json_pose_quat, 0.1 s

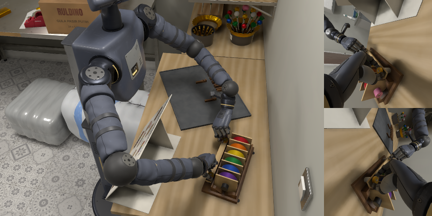R 478 -177 74, 43 11 -90, -24 97 0, 12, tips 14 26 125, 16 62 125, 6 45 63, -10 42 56, -22 41 51. L 502 25 74, 38 -21 -90, 47 88 0, 6, tips 18 -34 124, 15 -66 125, 7 -45 63, -10 -43 56, -22 -42 51. Base. Camera 569 -931 1170, -25 67 -69, 95 31 -4
{"right": {"position": [0.478, -0.177, 0.074], "rotation": [0.224, -0.116, 0.967, 0.028], "gripper": 0.012, "thumb": [0.014, 0.026, 0.125], "index": [0.016, 0.062, 0.125], "middle": [0.006, 0.045, 0.063], "ring": [-0.010, 0.042, 0.056], "little": [-0.022, 0.041, 0.051]}, "left": {"position": [0.502, 0.025, 0.074], "rotation": [0.217, 0.236, 0.946, -0.056], "gripper": 0.006, "thumb": [0.018, -0.034, 0.124], "index": [0.015, -0.066, 0.125], "middle": [0.007, -0.045, 0.063], "ring": [-0.010, -0.043, 0.056], "little": [-0.022, -0.042, 0.051]}, "base": [0.000, 0.000, 0.000]}

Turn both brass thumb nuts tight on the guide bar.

{"right": {"position": [0.478, -0.178, 0.074], "rotation": [0.222, -0.158, 0.961, 0.038], "gripper": 0.015, "thumb": [0.015, 0.023, 0.125], "index": [0.017, 0.065, 0.125], "middle": [0.006, 0.044, 0.063], "ring": [-0.010, 0.043, 0.056], "little": [-0.021, 0.041, 0.051]}, "left": {"position": [0.500, 0.024, 0.075], "rotation": [0.216, 0.237, 0.945, -0.057], "gripper": 0.000, "thumb": [0.014, -0.062, 0.111], "index": [0.021, -0.037, 0.112], "ring": [-0.011, -0.042, 0.056], "little": [-0.021, -0.041, 0.050]}}
